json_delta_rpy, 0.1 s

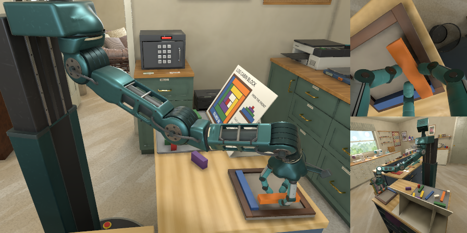R 682 -87 62, -2 7 -100, -71 -71 -4, 29, tips 0 -21 152, 23 13 153, -18 10 152. Base. Camera 476 -660 589, -16 87 -46, 98 18 0

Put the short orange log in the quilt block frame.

{"arm": {"position": {"x": 0.1, "y": -0.2, "z": -0.8}, "rotation": {"roll": -0.7, "pitch": 0.2, "yaw": -0.5}, "grip": 0.09}}
